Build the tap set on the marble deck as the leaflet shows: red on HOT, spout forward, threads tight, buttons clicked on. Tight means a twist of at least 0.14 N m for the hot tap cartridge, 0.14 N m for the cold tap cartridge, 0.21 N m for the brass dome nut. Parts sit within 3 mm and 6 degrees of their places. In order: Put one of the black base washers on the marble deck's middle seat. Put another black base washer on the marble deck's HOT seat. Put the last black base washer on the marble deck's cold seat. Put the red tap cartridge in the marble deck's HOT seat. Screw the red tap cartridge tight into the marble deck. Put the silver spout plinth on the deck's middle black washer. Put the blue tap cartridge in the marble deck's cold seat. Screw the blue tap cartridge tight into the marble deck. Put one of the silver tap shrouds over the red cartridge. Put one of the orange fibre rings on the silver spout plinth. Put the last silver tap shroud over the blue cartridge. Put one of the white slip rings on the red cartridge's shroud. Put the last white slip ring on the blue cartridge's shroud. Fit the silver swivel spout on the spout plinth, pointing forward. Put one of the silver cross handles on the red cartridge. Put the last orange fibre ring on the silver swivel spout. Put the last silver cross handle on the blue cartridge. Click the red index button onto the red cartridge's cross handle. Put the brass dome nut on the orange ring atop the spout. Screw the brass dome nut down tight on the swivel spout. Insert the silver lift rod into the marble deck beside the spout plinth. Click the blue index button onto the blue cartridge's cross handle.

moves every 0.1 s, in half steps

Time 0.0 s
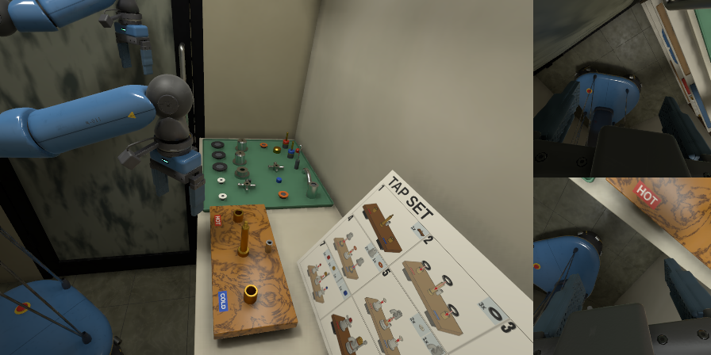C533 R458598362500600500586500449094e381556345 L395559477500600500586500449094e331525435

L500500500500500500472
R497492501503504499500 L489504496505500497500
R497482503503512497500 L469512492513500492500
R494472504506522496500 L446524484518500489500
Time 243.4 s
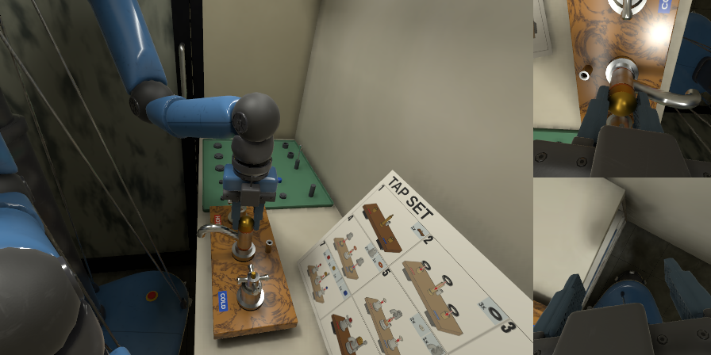C533 R473598259519597484434500425094e406567319 L495597348500600500400500493034e436556398

hold
hold
hold
hold
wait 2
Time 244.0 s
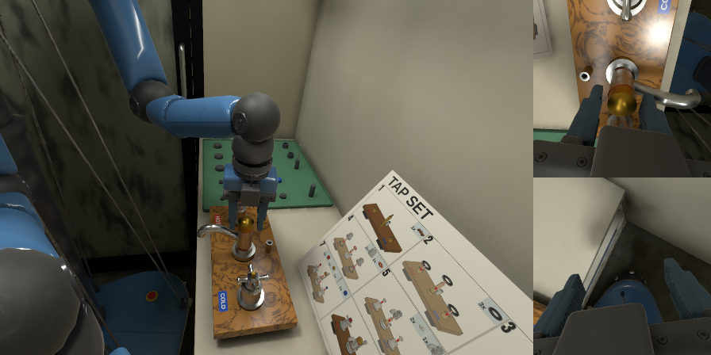C533 R473598259519597484434500425094e406567319 L496597348500600500400500493044e436556398

L499500502
hold
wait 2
L500480500498500499500
L499460502496500499500
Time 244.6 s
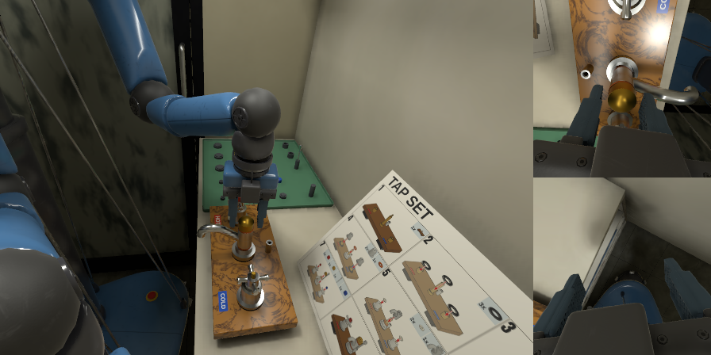C533 R473598259519597484434500425094e406567319 L496594348501600499400500493044e436556399

L506458516490494499500
L515470534484486499484
L524488561485478500500
L532502584492472500500
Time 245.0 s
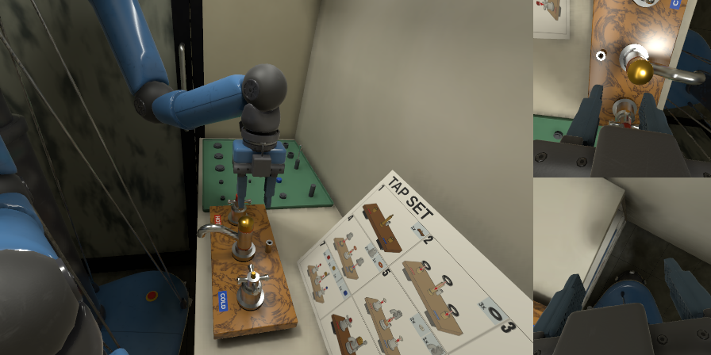C533 R473598259519597484434501425094e406567319 L499588356502600490401500483044e436558404

L535506594498470499500
L535506594502470501500
L536506592504470501500
L536508592504468501500
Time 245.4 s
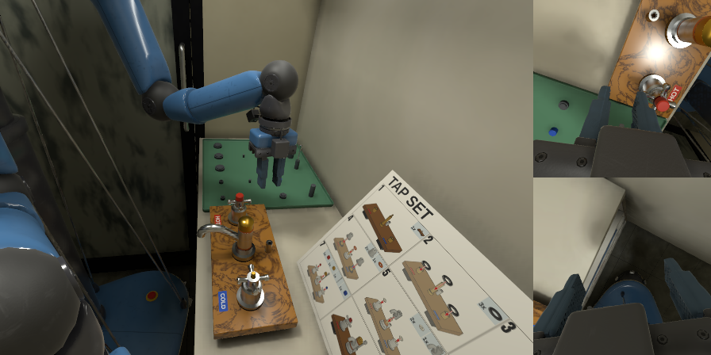C533 R473598259519597484434500425094e406567319 L508590379504599490409499458028e436560413

L533508593506468502500
L533506595508470502500
L535506596508470502500
L535506596505470504500
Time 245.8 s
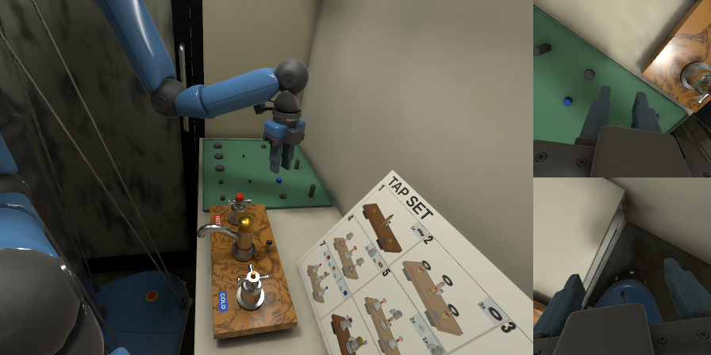C533 R473598259519597484434500425094e406567319 L515592400503600496422500438028e439559418

L533506593503470503500
L534506591504468501500
L533506593504468501500
L535504594502470501500
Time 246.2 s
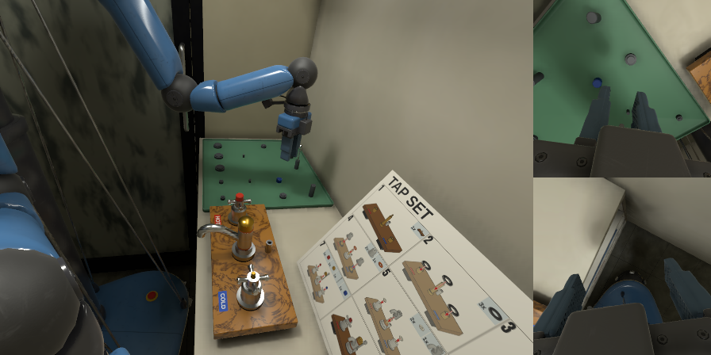C533 R473598259519597484434500425094e406567319 L523593421502600498439500421028e444557425

L535506594502470501500
L533506593502470501500
L533506593502470501500
L534506591502468501500
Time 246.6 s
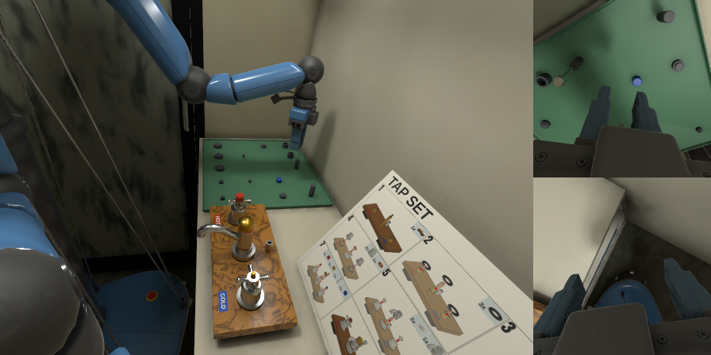C533 R473598259519597484434500425094e406567319 L530595440501600499456500410028e451553432

L534504589501470502500
L530506584501472502500
L521512562502480501500
L514518537502488499500
